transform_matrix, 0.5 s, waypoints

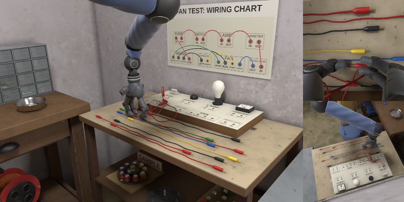R 808 -111 14, 0 -3 -100, 23 97 -3, 30, tips 0 -27 159, 15 26 160, -15 25 158. Base. Camera -93 -909 496, 75 58 -32, 60 -80 -4
matrix: -0.974 0.226 0.000 0.808 0.226 0.974 -0.029 -0.111 -0.007 -0.028 -1.000 0.014; gripper: 0.030; thumb: 0.000 -0.027 0.159; index: 0.015 0.026 0.160; middle: -0.015 0.025 0.158
base: 0.000 0.000 0.000

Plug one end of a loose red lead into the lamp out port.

matrix: -0.974 0.226 -0.001 0.819 0.226 0.974 -0.030 -0.115 -0.006 -0.030 -1.000 0.005; gripper: 0.031; middle: -0.015 0.028 0.162
